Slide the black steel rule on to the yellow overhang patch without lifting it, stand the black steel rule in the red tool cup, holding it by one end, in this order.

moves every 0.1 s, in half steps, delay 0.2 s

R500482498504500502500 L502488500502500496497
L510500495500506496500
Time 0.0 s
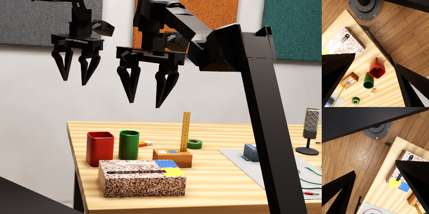C512 R493552486501600498419502559066 L448552538499600500420499560066

L521520486500514498496
L538548473498526500500
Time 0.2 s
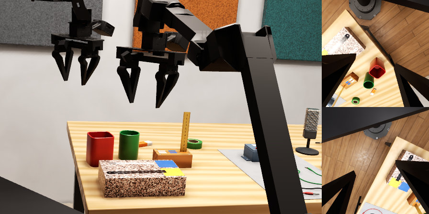C512 R493552486501600498419502559066 L448552538499600500420499560063

L551572460496536504496
L558588453494544504500
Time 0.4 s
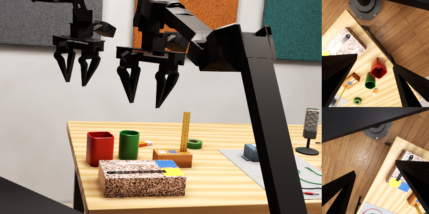C512 R493552486501600498419502559066 L450555537499600500423499564059

L562594449494546506495
L564598449494548506500
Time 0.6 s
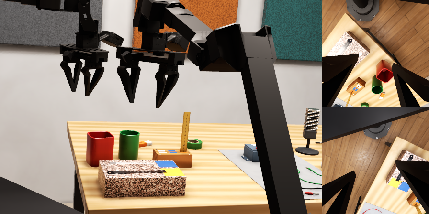C512 R493552486501600498419502559066 L455562534496600499431499573055

L566598449494546504496
L568594452494546502500
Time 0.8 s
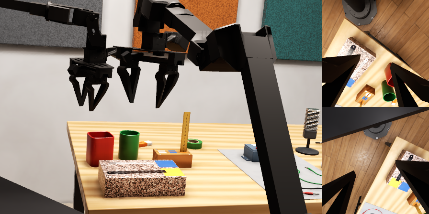C512 R493552486501600498419502559066 L459570530493600497442498581050

L567590457494542500500
L557582463496534500500
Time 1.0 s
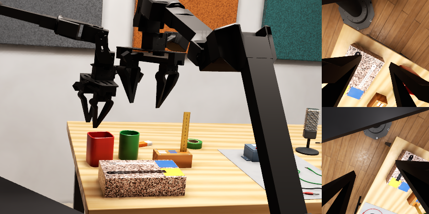C512 R493552486501600498419502559066 L464579526490599497453498588046

L546572470496526498500
L534560479498518498500
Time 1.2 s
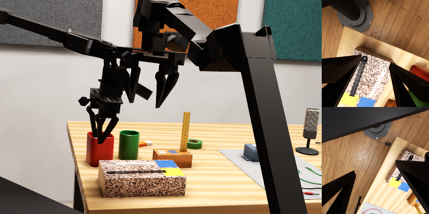C512 R493552486501600498419502559066 L468587523488599496463499593046

L527548486498512496500
L519532492500508496500
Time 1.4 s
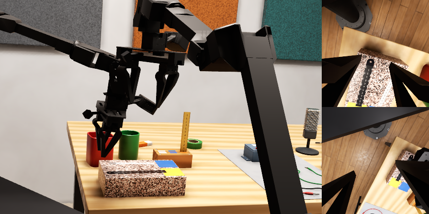C512 R493552486501600498419502559066 L470593521487599496469499595046

hold
L512500495
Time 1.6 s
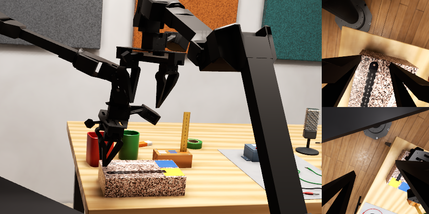C512 R493552486501600498419502559066 L471597520486599496471500596046

hold
L508492497500500496467
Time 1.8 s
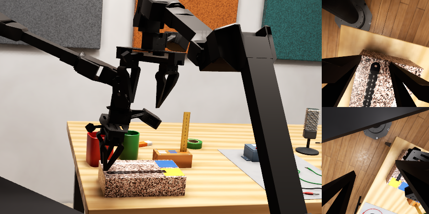C512 R493552486501600498419502559066 L471598520487599496472500596046

L508494499
L506502504498496496500
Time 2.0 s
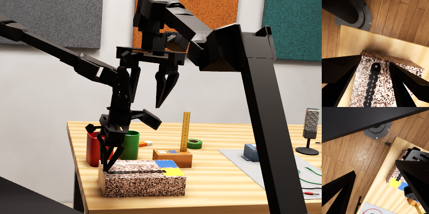C512 R493552486501600498419502559066 L471599520486599496472500596034

L505510508498494498500
L503518512496490498500
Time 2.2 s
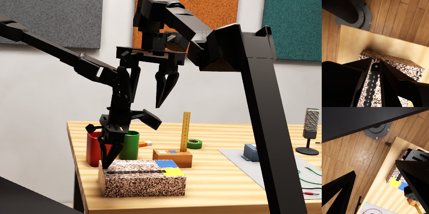C512 R493552486501600498419502559066 L472599520487599496472500596013

L503520514
L507520511
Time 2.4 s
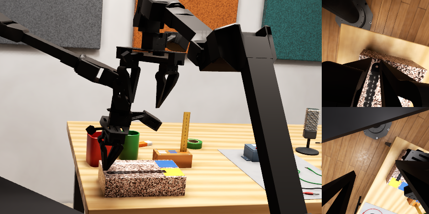C512 R493552486501600498419502559066 L472600521487599495470501595013

L515514509498496498500
L527510510
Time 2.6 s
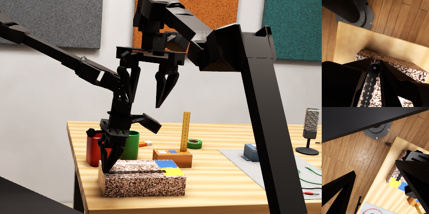C512 R493552486501600498419502559066 L472602522487599494468502595013

L543510517
L554508520
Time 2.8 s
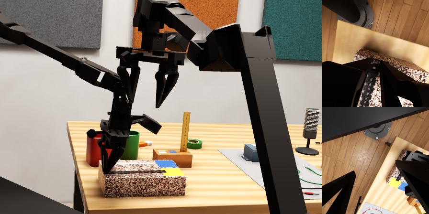C512 R493552486501600498419502559066 L474602522488599494468502595013

L558508521
L564506521
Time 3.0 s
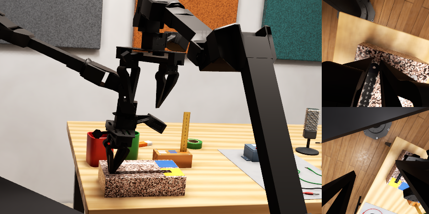C512 R493552486501600498419502559066 L478602523489599494467502594013

L566506521
L564506523
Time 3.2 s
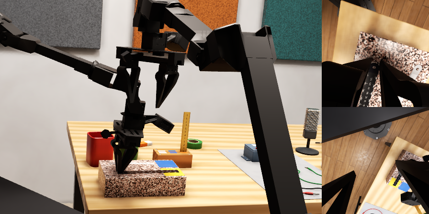C512 R492552486501600498419502559066 L483602524489599493467503594013

L558506521
L550506522
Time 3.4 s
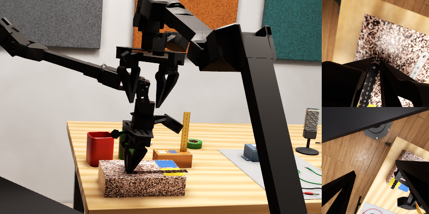C512 R492552486501600498419502559066 L489602526488599493467503594013

L534488519
L517460513500500502512
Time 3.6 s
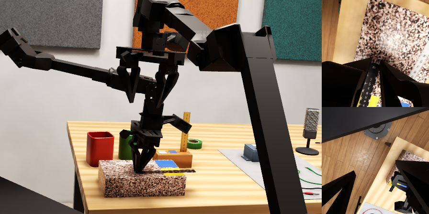C512 R492552486501600498419502559066 L493602527488599493467503594013

L513444511503500492500
L525436514510498475510
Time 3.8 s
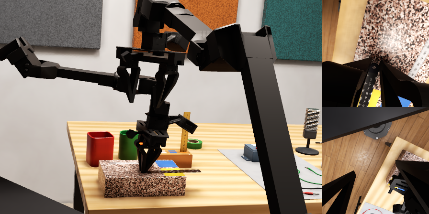C512 R492552486501600498419502559066 L495602528486599493467502594025

L554442520515498457500
L586438525519498442506
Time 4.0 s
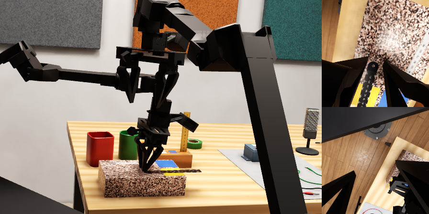C512 R493552486501600498419502559066 L495601528487599494467502594035

L613446529521500434500
L627458532523500432505
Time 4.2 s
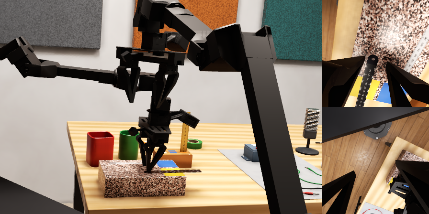C512 R493552486501600498419502559066 L500599531500600498467501594041

L629466532523500434500
L623472532519500440500
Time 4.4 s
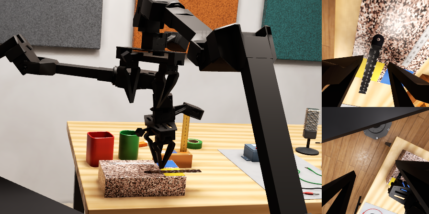C512 R492552486501600498419502559066 L509598533516599504467502594046

L594484525514500455500
L561480515510500471500
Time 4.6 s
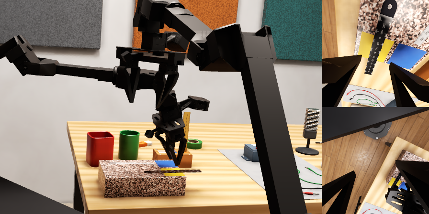C512 R492552486501600498419502559066 L519597536532594509467502594046

hold
hold
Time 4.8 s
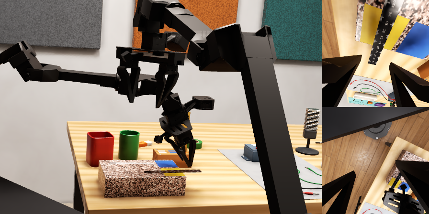C512 R492552486501600498419502559066 L524598537540591512467502594046

L512476499
L514486499
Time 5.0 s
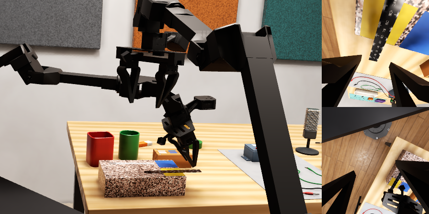C512 R493552486501600498419502559066 L525598538541591513467501594046

L516496501499500492496
L520508502497502492500
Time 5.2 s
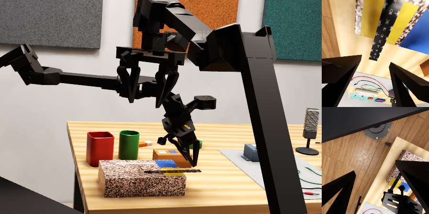C512 R493552486501600498419502559066 L525598538541590513467501594046

L522516504497502490500
L521516508497502490500
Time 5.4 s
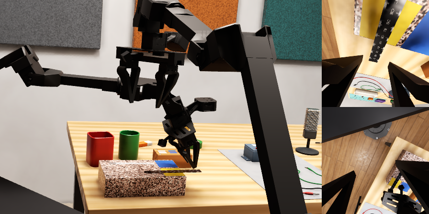C512 R493552486501600498419502559066 L526600537541590512467502594042

L519512511497500490460
L515502511497500492460
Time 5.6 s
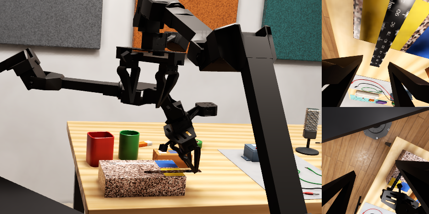C512 R492552486501600498419502559066 L527604537542590511468503595042

L511494509500500494483
L509492507
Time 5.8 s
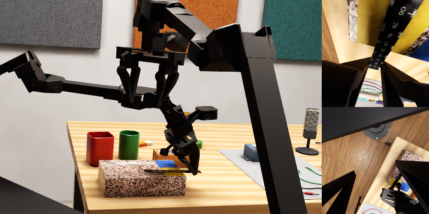C512 R492552486501600498419502559066 L528605538543590510468505595017

L506486506
L500468504
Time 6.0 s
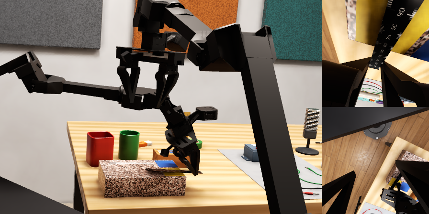C512 R492552486501600498419502559066 L528605538544589510469505595017

L492446503
L482424501
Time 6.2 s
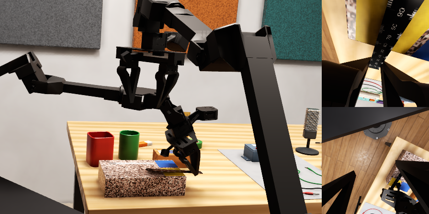C512 R492552486501600498419502559066 L528605538544589510469505595017

L476404500
L484402499
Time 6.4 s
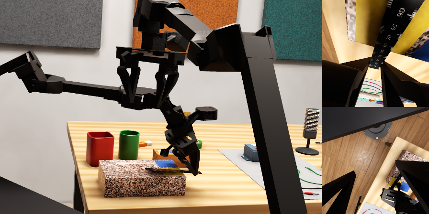C512 R493552486501600498419502559066 L527605538542590510468504595017

L496410500
hold
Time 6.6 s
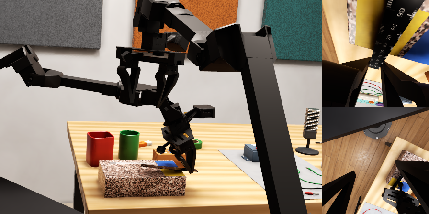C512 R493552486501600498419502559066 L524601537541591510468504595017

hold
L485428513493510489500
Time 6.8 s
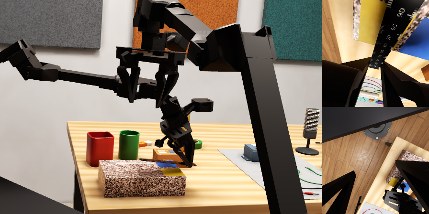C512 R492552486501600498419502559066 L524600537541591510468504595017

L462414527485520485500
L438394547474530476500
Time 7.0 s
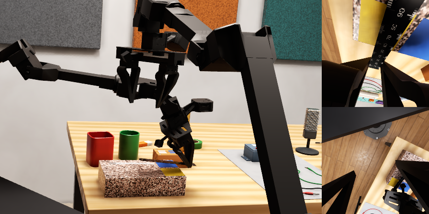C512 R492552486501600498419502559066 L523600537541591508470505595017

L421382567465534467500
L413380571460534457500
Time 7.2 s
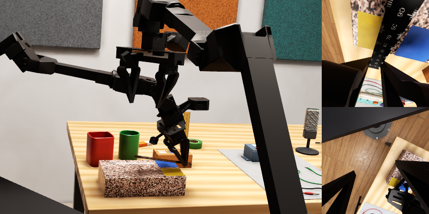C512 R493552486501600498419502559066 L518597538543590499480511597017

L413380565458532451500
L422380550457528443500
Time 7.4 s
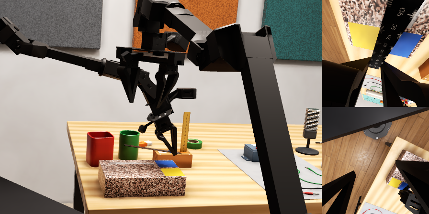C512 R493552486501600498419502559066 L511591544548586484493522597017

L427378540457526439500
L431376536459520435500
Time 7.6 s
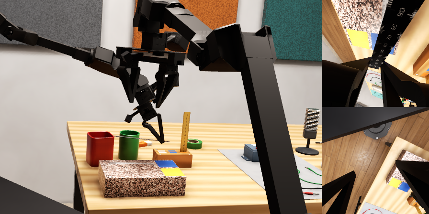C512 R493552486501600498419502559066 L504585549556577470506533594017

L431376538462516431500
L431378540466512426500
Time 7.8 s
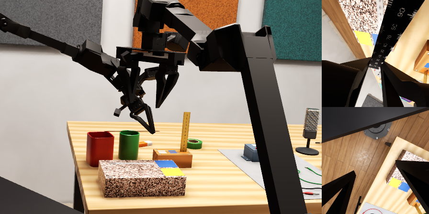C512 R492552486501600498419502559066 L498579552564563457519542589017

L433382537470508424500
L435386537474502424500
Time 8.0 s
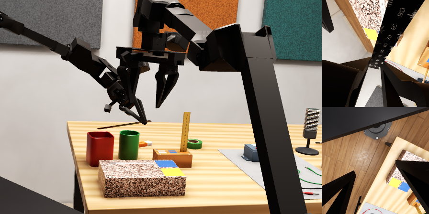C512 R492552486501600498419502559066 L492573556572547448530546584017

L437388535478498424500
L435394535482492421500
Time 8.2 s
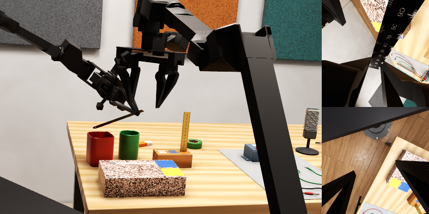C512 R492552486501600498419502559066 L487567559578527444541545579017

L433402537486488421500
L431412540490482421500
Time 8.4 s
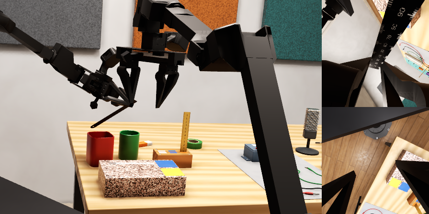C512 R492552486501600498419502559066 L482561562582508444549541577017

L429422544492478422500
L427438546494474426500
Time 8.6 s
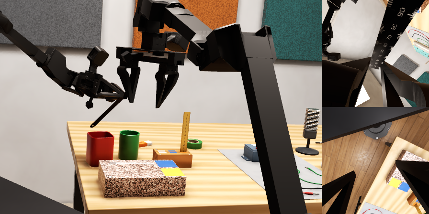C512 R492552486501600498419502559066 L477556565584489447553533578017

L428456548494470430500
L428474550497464434500
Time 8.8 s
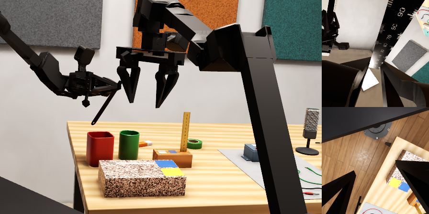C512 R492552486501600498419502559066 L472550568583471453554522581017

L430484548499462436500
L435492543500462444500
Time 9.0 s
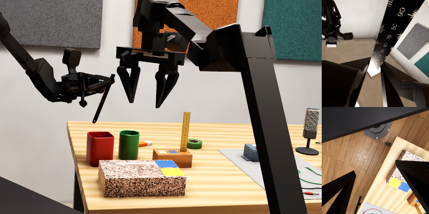C512 R492552486501600498419502559066 L466548572580456460550513586017

L445496537500466454500
L462496527500476470500
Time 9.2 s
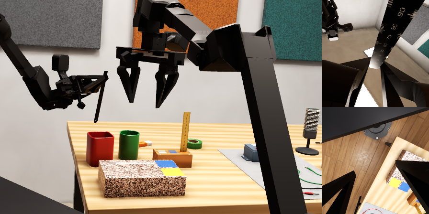C512 R492552486501600498419502559066 L461548575576443469542506591017

L477494516
hold
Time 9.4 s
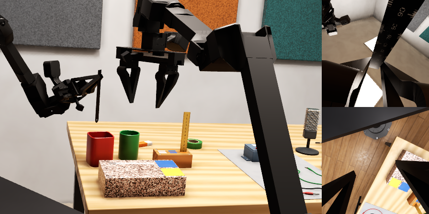C512 R492552486501600498419502559066 L458549577572436475535502594017

hold
L490512505502500496500
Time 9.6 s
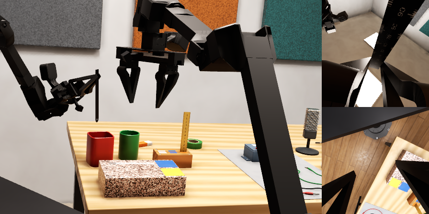C512 R492552486501600498419502559066 L457548578571434476533502594017

L484532505
L483560509502500496500
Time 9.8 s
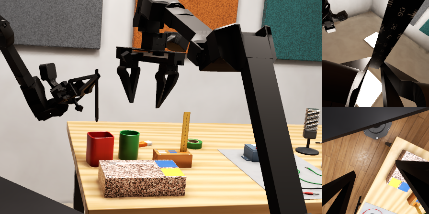C512 R492552486501600498419502559066 L457549578571434476533502594017

L485574511
L489586511502500494500
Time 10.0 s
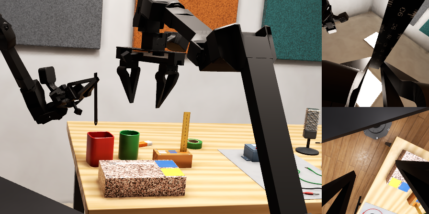C512 R492552486501600498419502559066 L456554578571434476533502594017

L493590509
L494584504
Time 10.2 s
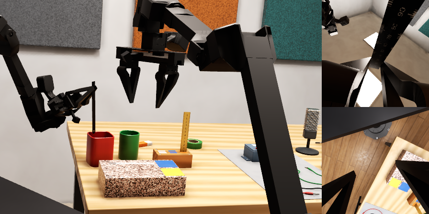C512 R492552486501600498419502559066 L455561579571433477533502594017

L494570504
L494552502
